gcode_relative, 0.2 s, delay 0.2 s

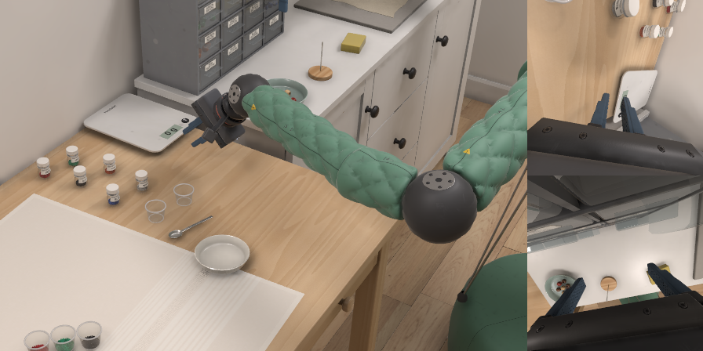R 775 131 959, 0 0 -100, 0 -100 0, 110. L 756 596 819, 70 -2 -72, 71 -6 70, 22. Camera -172 1881 1856, 41 -70 -58, -85 -52 3

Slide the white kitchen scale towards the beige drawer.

T1 G91 G1 X0.0 Y-0.1 Z0.0
T2 G91 G1 X15.3 Y-15.1 Z-7.5 A-0.8 B-4.7 C1.3 S22.0
